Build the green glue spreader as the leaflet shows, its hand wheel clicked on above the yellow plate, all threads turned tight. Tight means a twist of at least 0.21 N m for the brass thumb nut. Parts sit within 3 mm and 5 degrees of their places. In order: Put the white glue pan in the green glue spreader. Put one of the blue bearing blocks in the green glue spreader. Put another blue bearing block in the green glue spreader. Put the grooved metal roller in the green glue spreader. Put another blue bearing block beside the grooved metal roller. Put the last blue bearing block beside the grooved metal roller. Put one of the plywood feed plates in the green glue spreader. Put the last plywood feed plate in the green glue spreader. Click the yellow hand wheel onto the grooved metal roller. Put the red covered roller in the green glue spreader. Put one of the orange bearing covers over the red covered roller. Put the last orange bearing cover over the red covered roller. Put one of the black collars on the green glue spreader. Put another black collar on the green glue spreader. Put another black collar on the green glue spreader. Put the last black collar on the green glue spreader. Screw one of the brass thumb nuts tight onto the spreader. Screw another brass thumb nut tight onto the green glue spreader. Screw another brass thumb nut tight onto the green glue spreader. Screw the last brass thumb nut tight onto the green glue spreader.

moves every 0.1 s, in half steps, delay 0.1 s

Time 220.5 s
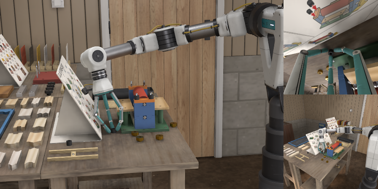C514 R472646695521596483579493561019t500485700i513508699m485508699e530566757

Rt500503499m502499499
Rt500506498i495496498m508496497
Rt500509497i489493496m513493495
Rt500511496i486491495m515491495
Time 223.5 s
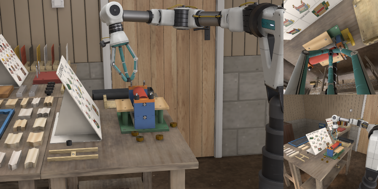C514 R488606749521596482580494559015t500487699i511507699m487508699e555548799

R512504529
hold
R504506505t500506498i490496496
hold
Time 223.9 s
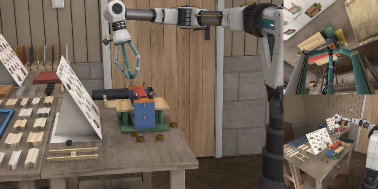C514 R490606754521596483580493559015t500487699i511507699m487508699e557548801

hold
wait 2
R503498497
R505500496501500502500
R505502496i491496497m512495496
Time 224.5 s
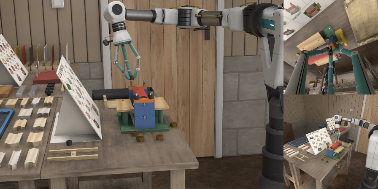C514 R490606755521596483580493559015t500487699i510507699m486508699e557548801

R505506496
R503508497
R503512497
R503512497
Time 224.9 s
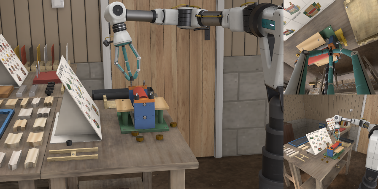C514 R490608754521596483580493559015t500488699i511508699m487508699e557548801

R503512497
R502514499i489495496m513493495
R502498499t500507498i487494495m515492494
Rt500508498i487493495m517491493
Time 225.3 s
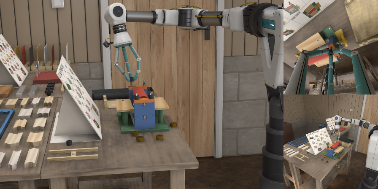C514 R490609754520596483580494559014t500488698i510508698m486509699e557549801

Ri488493496
Rm516492494
Ri488494496
hold
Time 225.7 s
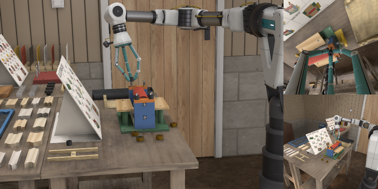C514 R490608754520596483580493559014t500488699i510507698m486508699e557549801

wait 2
R505500496
R506502498
R506502500
hold
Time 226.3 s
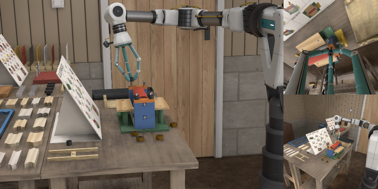C514 R490608754520596483580493559014t500488699i510507698m486508699e558549801

R501502502
R500502500
R497502497
hold
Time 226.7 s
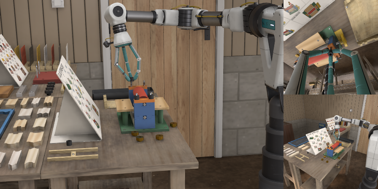C514 R490608754520596483580493559014t500488699i510507698m486508699e558549801

R500502494
R503502495
R506502495
R507502496
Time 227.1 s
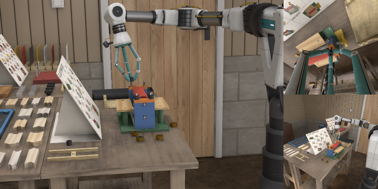C514 R490609754520596483580493559014t500488699i510508698m486508699e557549801

R507500499
R507500502m517493494
R505502503
R501502502
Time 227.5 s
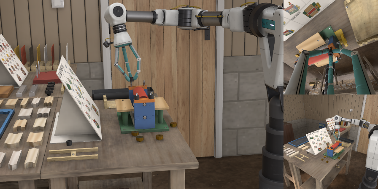C514 R491609754520596483580493559014t500488699i510507698m486508699e558549801

R497502500
hold
R500502497
R502502496
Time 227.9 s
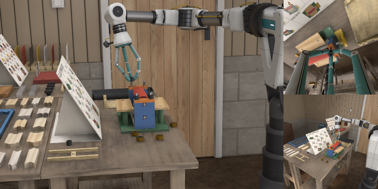C514 R490609755521596483580493559014t500488699i510508698m486509699e557549801

hold
hold
hold
R503506497
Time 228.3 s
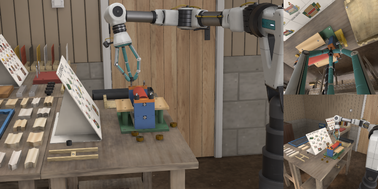C514 R490609755520596483580493559014t500488699i510508698m486509699e557549801

R503512497
R503516497
R503520497
R503522497t499506499m517491494
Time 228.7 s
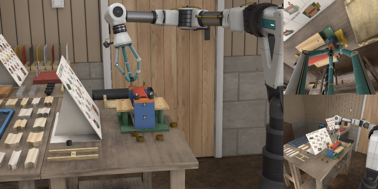C514 R490609754520596483580494559014t500489698i510508698m486509699e557549801

R502496499
hold
hold
Rt499507497i488495496m517491493
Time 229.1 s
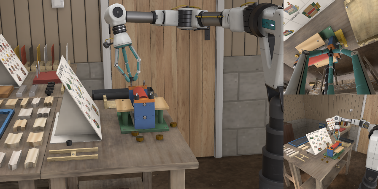C514 R490609755521596483580493559014t500488700i510507698m486509699e557549801

hold
R503496497
R505496496t500505499i492498498m511493496
R505498496
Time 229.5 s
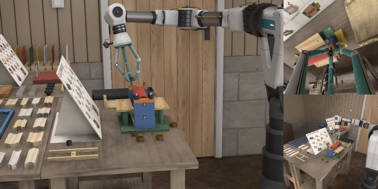C514 R490609754521596483580493559014t500487699i511507699m487509699e557549801

Rm512493496
R504500499m513492495
R503500500
R500498500
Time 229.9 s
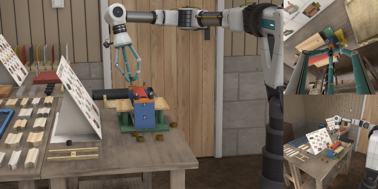C514 R490609754520596483580493559015t500487700i511507699m487508699e558549801

R499498498t500507497i491498497m514492494
R500498494m514492495
Ri490497497
R506498495m513492495
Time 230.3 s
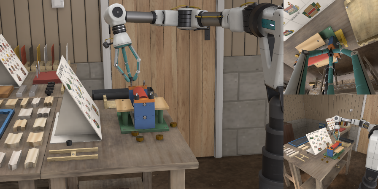C514 R490609754521596483580493559014t500487699i511507699m487508699e557549801

R507500496i489497497
R504504499t499508498i487496496m515491494
R503508500t499509497
R502512499
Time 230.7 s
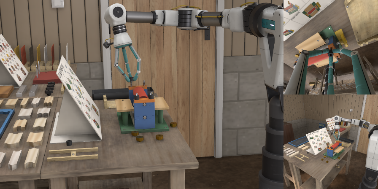C514 R490609754520596483580493559014t500487699i510507699m486508699e558549801

R502516499
R502498499
hold
hold
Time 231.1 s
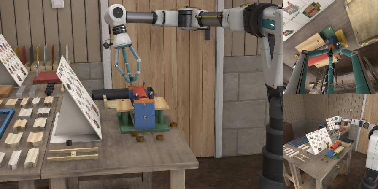C514 R490610754520596483580493559014t500488699i509508698m486508699e557549801

hold
R504498499
hold
hold
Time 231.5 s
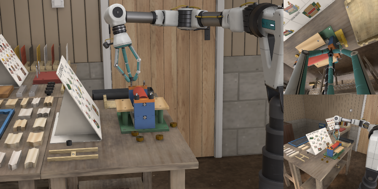C514 R490609754520596483580493559014t500488699i509508698m486508699e557549801

hold
R506500498
hold
R506500500
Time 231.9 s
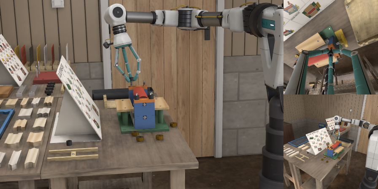C514 R490609754520596483580493559014t500488699i509508698m486508699e558549801

R503500500
R501500502
R500500500
R499500498
